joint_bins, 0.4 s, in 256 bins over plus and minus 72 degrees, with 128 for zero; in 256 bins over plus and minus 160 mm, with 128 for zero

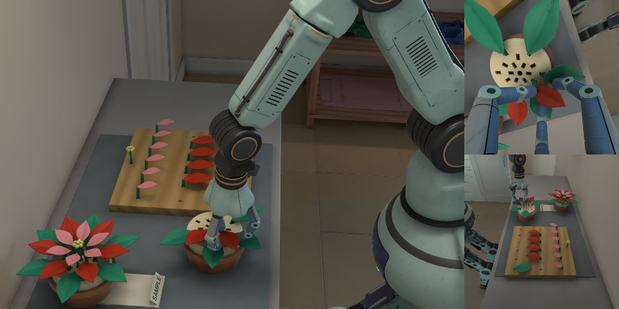R joints -17 18 122 -14 31 -93, 380 104 113, 6 -6 -100, -53 84 -9, 35, tips 0 -18 136, 26 13 146, -25 15 146. Torso joints 254. Base. Camera 318 1021 976, 5 -81 -59, -100 -7 2

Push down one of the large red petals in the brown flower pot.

128 128 128 128 128 128 68 128 128 128 128 126 128 128 127 128 128 128 128 128
